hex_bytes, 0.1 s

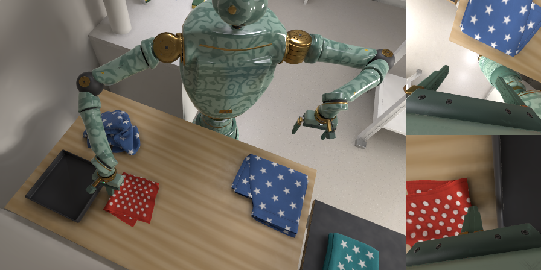R -336 1068 330, -10 96 -24, -96 -3 28, 0. L 472 863 521, 0 100 1, -98 0 20, 108. Base. Camera 1090, 4 86 50, 100 -5 0

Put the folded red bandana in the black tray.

8087FD7D7800800800DF680080080080080080004D800800800
